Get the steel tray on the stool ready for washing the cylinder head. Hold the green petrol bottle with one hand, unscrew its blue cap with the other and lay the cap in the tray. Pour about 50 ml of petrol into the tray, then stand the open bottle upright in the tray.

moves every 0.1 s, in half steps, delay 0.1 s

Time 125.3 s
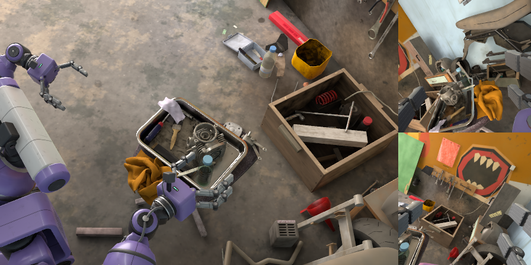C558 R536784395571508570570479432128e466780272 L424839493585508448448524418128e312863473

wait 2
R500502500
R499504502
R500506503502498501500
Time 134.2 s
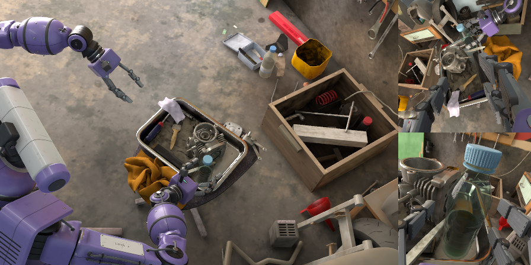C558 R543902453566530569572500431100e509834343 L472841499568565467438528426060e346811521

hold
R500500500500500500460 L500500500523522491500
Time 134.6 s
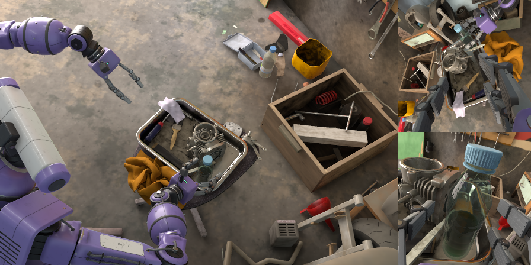C558 R543902453566530569572500431100e509833343 L472841498568565467430544444060e346814521

L502500501554552475500
L500500500554552475500
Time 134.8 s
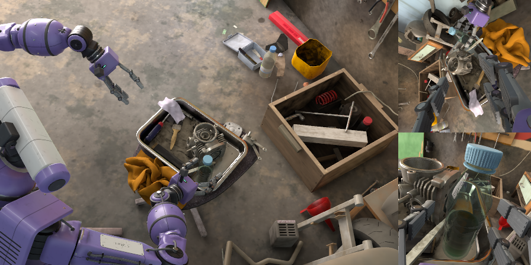C558 R543902453566530569572500431095e509833343 L472841498568566468427561469060e347816521

R500500500500500500460 L500500500554552475500
R500500500500500500460 L500500500553552477500
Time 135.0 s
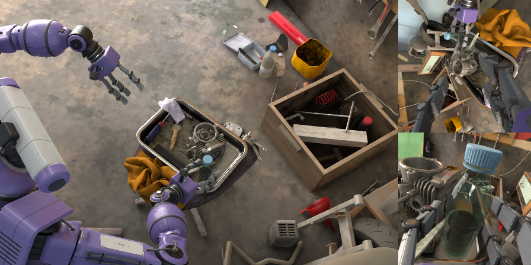C558 R543902453566530569572500431060e509833343 L472841499568565468430572497060e347819521

L500500500553550477500
L500500500553550474500
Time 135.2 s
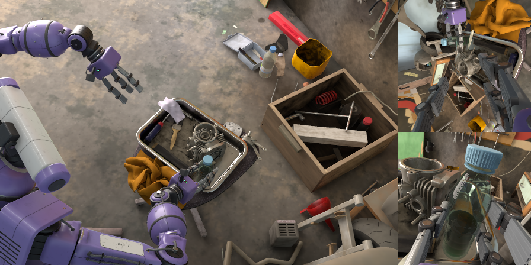C558 R543902453566530569572500431049e509833343 L472841499568566468439575525060e348821521

L500500500553552474500
L500500500553552477500
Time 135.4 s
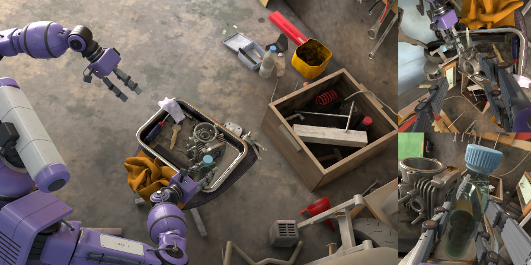C558 R543902453566530569572500431046e509833343 L472841499569565467455573551060e348824520

L500500500553552477500
L500500500554552475500
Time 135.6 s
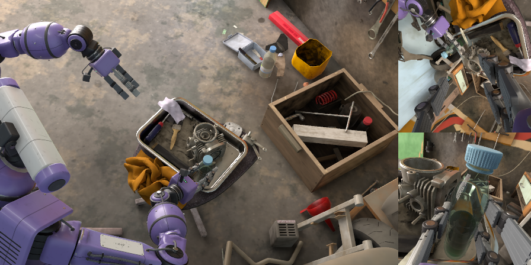C558 R543902453566530569572500431046e509833343 L472841498568566467474564573060e349825520

R500498500500500500490 L502500501554550475500
R500476500 L501502498554550475500
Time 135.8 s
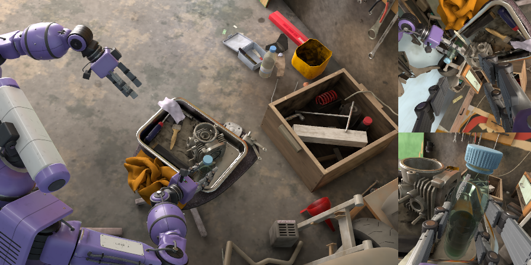C558 R543902453566530569572500431046e509833343 L472841499568565468495548587060e350827520

R500448500 L500502500554552475500
R497422503 L500498500554552475500
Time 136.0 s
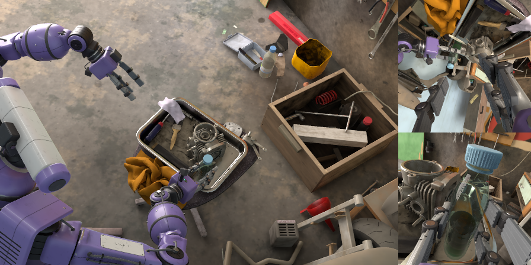C558 R543897453566530569572500431046e510830341 L472841499568565468518528594060e350829519

R491410508498500496500e514446493 L500498500553552477500
R475416521494500485500e513456516 L498500499553552477500
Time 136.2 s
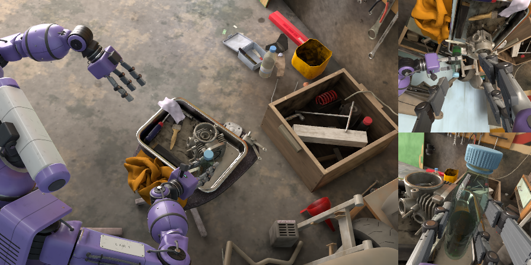C558 R542887453566530569572499431046e512824340 L472841499568566467538506592060e351830519

R458432535489498475500 L500500500553550474500
R447458542486498470500 L500502500553550474500
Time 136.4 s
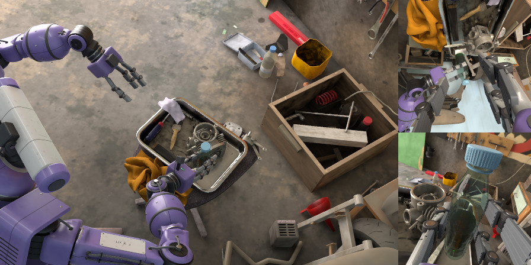C558 R538880457568527568572490431045e513821344 L472841499568565467555484582060e351831519

R442474545486498470500 L500500500554552475500
R440484547486498470500 L500500500554552475500
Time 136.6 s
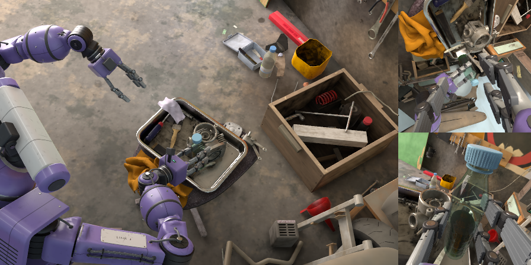C558 R531877462571523567571477433045e513823350 L472841498568565467567462564060e352833519

R440484547484498469500 L500500500554550475500
R442484545484498469500e490514575 L500500500554550475500
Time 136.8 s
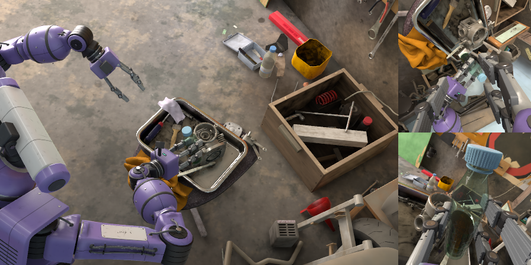C558 R525875467573518566568465435045e512825358 L472841499568565468572444541060e352834518

R440484544484498469500e487510575 L500498500553552477500
R442484545486498470500e483512574 L500500500553552477500
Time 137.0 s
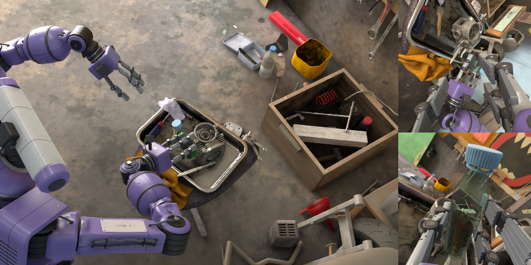C558 R518873472574513566563453438045e511826366 L472841498568566467572432513060e353834518

R442484545486498470500e481512573 L500500500554552475500
R443484544486496470500e478510570 L500500500553550474500
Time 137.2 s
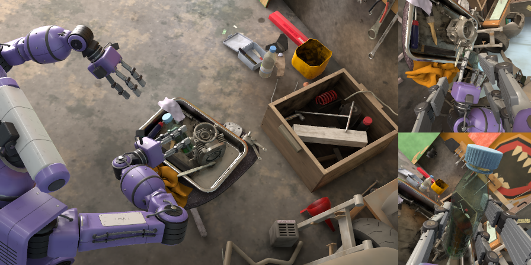C558 R512872477575509566558443442045e509828375 L472841498568566467565425484060e353835518

R444486542486498470500e476506566 L499500502553550474500
R454488534488498477500 L497500500554552475500
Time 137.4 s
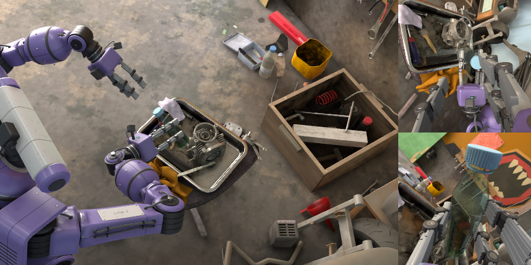C558 R506870482575504566551433446045e506829382 L472841499569565467551425458060e353836518

R467490524493498484500 L500500500550548477500
R484494513496498492500 L501500498530528486500
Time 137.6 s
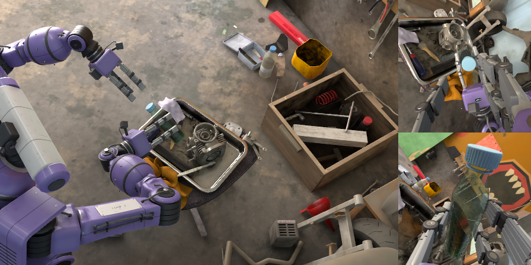C558 R502869484575501566547428448045e504829386 L472841499568565467534432435060e353837517

L500500500511510496500
R497500500498500499500
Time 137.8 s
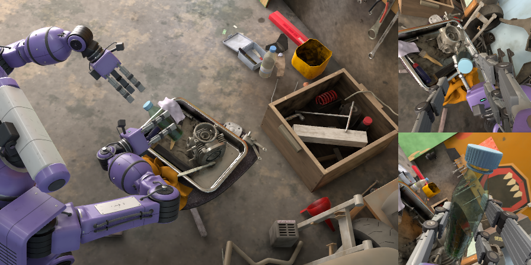C558 R501869485574501567546427449045e504829387 L472841499568566468530434431060e354837517

hold
R500500500
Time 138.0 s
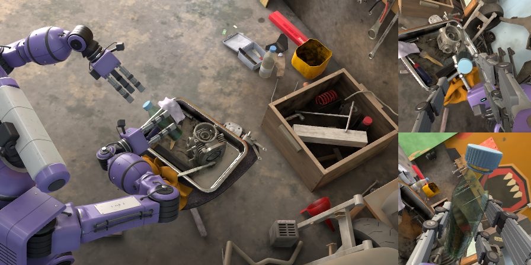C558 R501869485575501567546427449045e504829387 L472841499568566468530435431060e354837518

L503500500
L518510497
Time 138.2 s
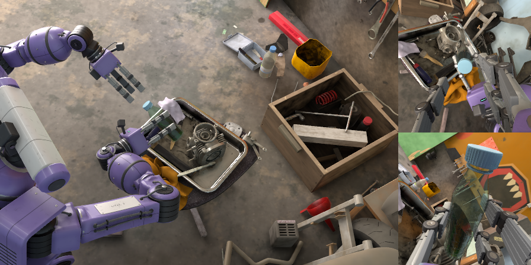C558 R501869485575501567546427449045e504829387 L472841498568566468530435431060e354837518

L535520495
L548528493498500499500
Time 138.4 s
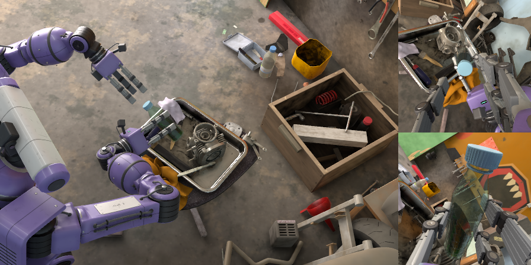C558 R501869485575501566546427449045e504829387 L476843498568566467530434431060e357837518

L549530491
L541530488
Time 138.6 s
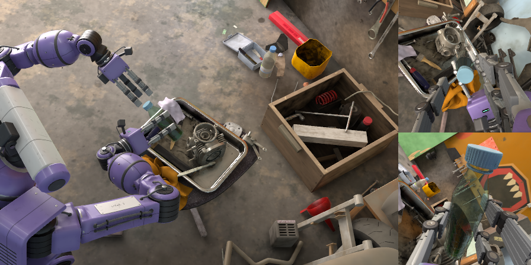C558 R501869485575501566546427449045e504829387 L482847497568565467530434431060e361839518

L530526489
L516516493
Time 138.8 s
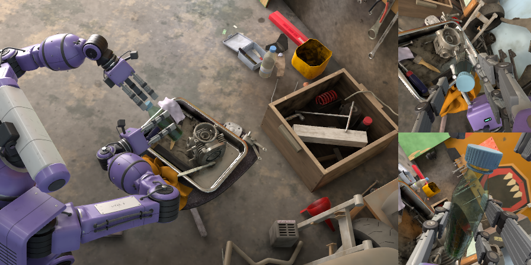C558 R501869485575501566546427449045e504829387 L485850496568565467530434431060e364840518

hold
hold
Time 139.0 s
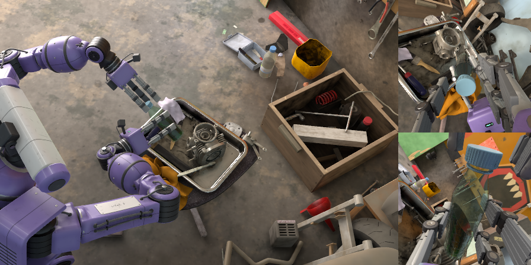C558 R501869485575501567546427449045e504829387 L486850495568565467530434431060e365841518

hold
L500500500500498500460
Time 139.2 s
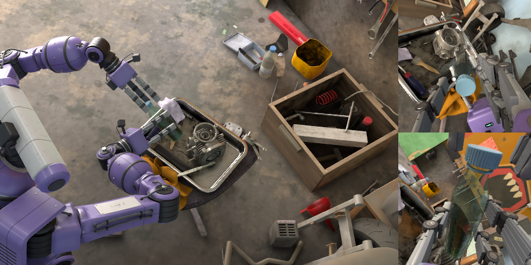C558 R501869485575501567546427449045e504829387 L486850495568565467530434431060e365841518

hold
hold
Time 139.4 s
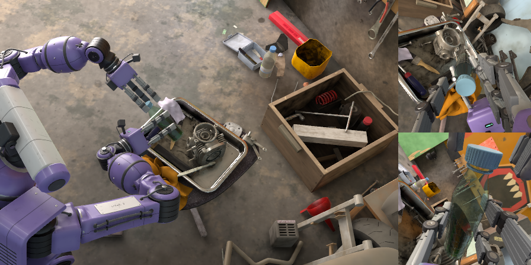C558 R501869485575501567546427449045e504829387 L486850495569565468530434431060e365841518

hold
hold
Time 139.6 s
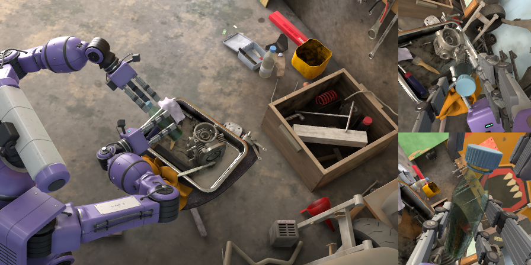C558 R501869485575501567546427449045e504829387 L486850495569565468530434431049e365841518

hold
hold
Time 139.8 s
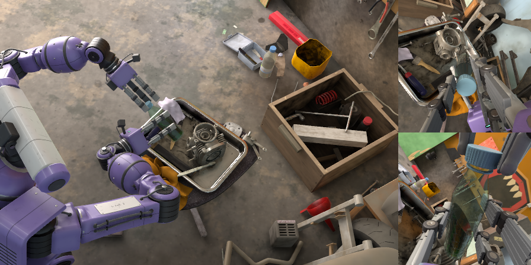C558 R501869485575501567546427449045e504829387 L486850495569565468530434431032e365841518

hold
L500500500499500502500
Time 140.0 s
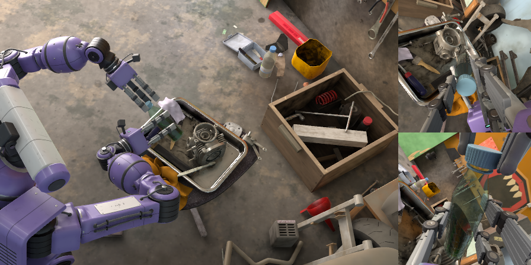C558 R501869485575500566546427449045e504829387 L486851495569565468531434431032e365841518

L499500502488490505500
L497502503474476510500
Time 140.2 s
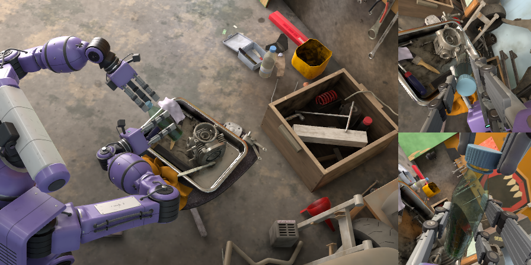C558 R501869485574501567547427450045e504829387 L486851495568565468533432434032e365841518

L497504503456460518500
L496506505444448527500
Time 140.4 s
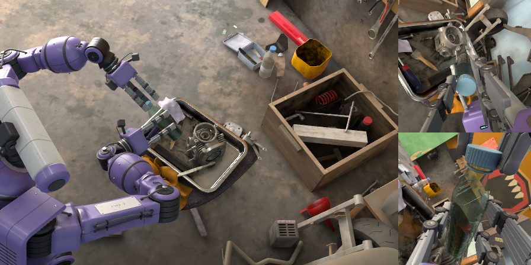C558 R501869485574502567547427451045e504828387 L485851496569565468546426450032e364842517

L493508502433438530500
L492508501429432532500
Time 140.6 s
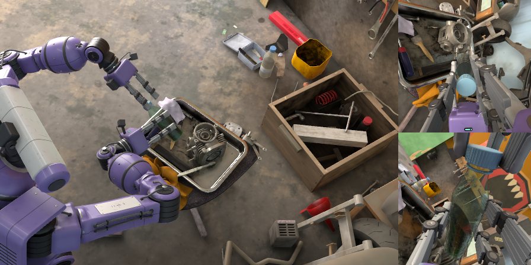C558 R501869485575501567546427450045e504829387 L485852496569565468563425482032e363842517

L490508500428432534500
L490508497426432532500
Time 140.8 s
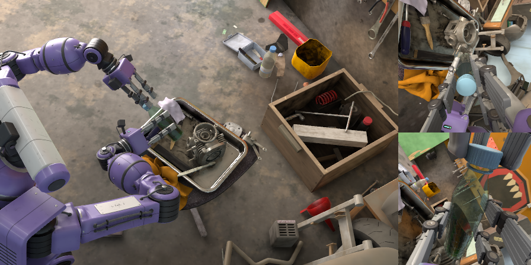C558 R501869485575501567546427450045e504829387 L484853496569565468572434520032e362843516

L491506495426432532500
R500498500502500501500 L491504492426432532500
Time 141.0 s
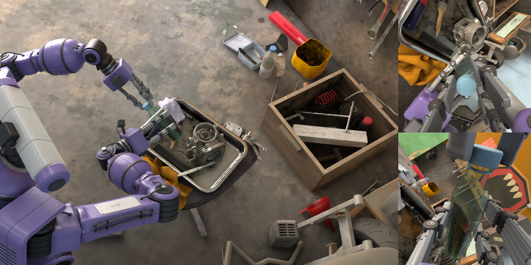C558 R501869485575500567545426450045e504829387 L483854496569565468570453555032e361844516

L492502491425432534500
R500500500 L492502491425432534500e499518492
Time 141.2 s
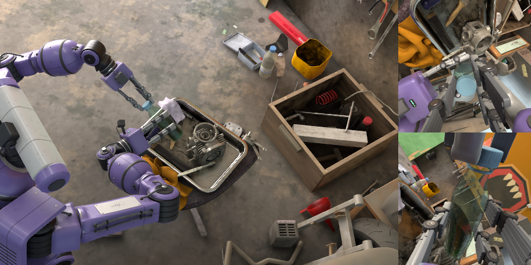C558 R501869485574500567545427450045e504829387 L482854495569565468556481581032e361845515

L493500489426432532500
L495498488426432532500
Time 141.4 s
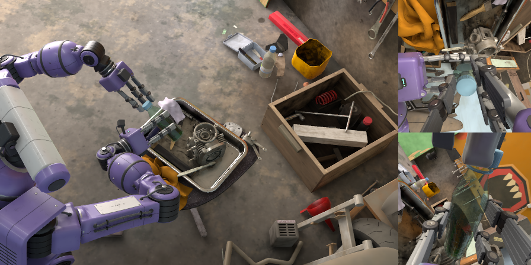C558 R501869485574500567545427450045e504829387 L481854494568566468533512594032e361847514

L497496487426432532500
L499494489425432531500
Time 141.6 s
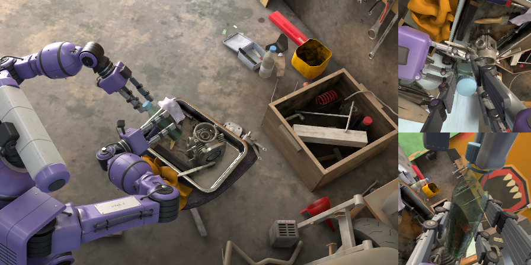C558 R501869485574500567546427450045e504829387 L481854492568566468504540592032e361848514

L500492490425430531500
L503490490426432532500
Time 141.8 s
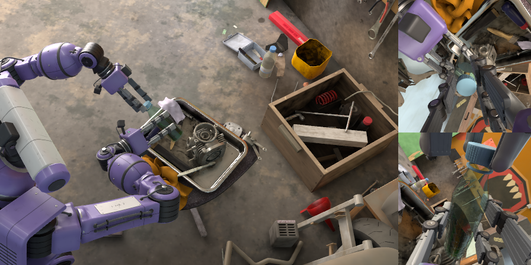C558 R501869485574500567545427450045e504829387 L481853491568566468475562574032e362849514

L506490492426432532500
L505490494425430531500
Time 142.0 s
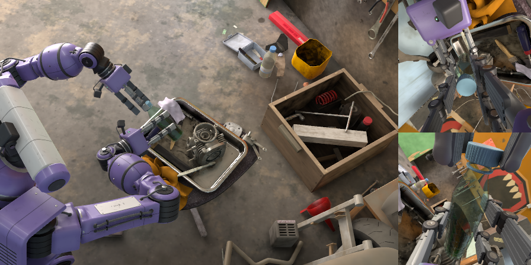C558 R501869485574500567546427449045e504829387 L481852490568566468450574545032e364849513

L505490497425430531500e516520490
L506488499428432531500
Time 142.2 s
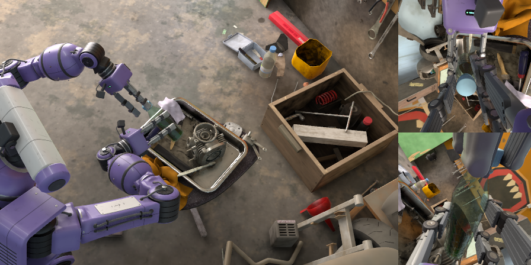C558 R501869485574500567546427449045e504829387 L482851490568566468433574508032e366851513

L507490504428432531500
L507490504426430532500
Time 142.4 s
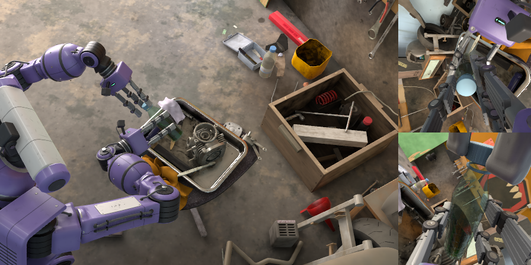C558 R501869485574500567546427449045e504829387 L483850490568566468427561471032e368852512

L508492506426430532500
L506492508429432529500
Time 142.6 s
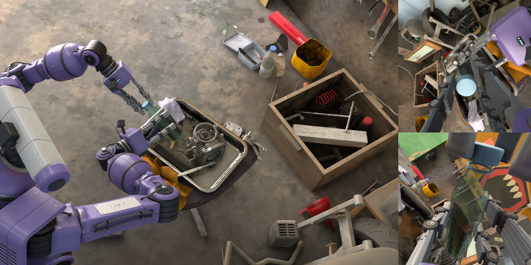C558 R501869485574500567546427449045e504829387 L484849491568566468433539437032e370853512

L504494508440442526500
L502498507454456521500
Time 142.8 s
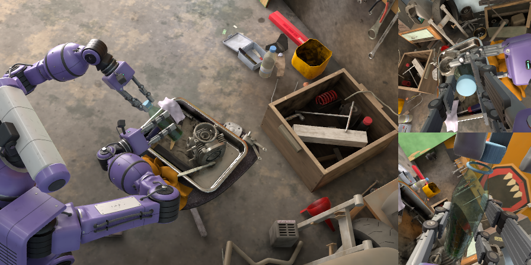C558 R501869485575501567546427449045e504829387 L484848492569565468447515417032e371855511

L498496506474476512500
L495494503492492504500
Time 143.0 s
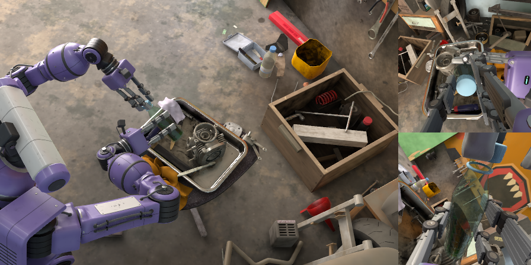C558 R501869485575501567546427449045e504829387 L484848492569565467455503411032e372855511

R500498500 L496496502
hold
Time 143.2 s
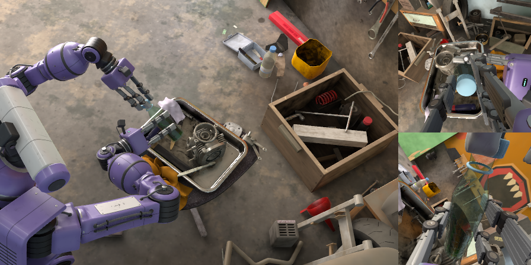C558 R501869485575501567546427449045e504829387 L484847493569565468456502410032e371855511

hold
hold
